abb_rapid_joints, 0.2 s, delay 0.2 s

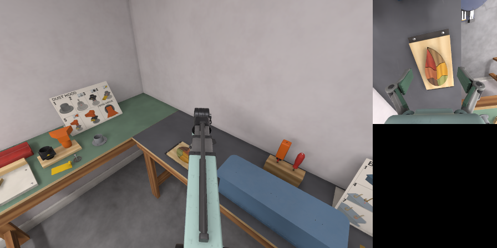R joints 53 97 67 46 0 -97 -43, 390 -455 149, 0 0 -100, 18 98 0, 96. Torso joints 637. Base. Camera 11 103 822, 52 -61 -60, -76 -65 0
MoveAbsJ [53.3,97.0,66.6,45.9,0.2,-97.2,-43.0], vmax, fine, tool0;
g_MoveTo 95.6;
Set_torso [637.0];
Set_base [0.0,0.0,0.0];

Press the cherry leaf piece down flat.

Stop;
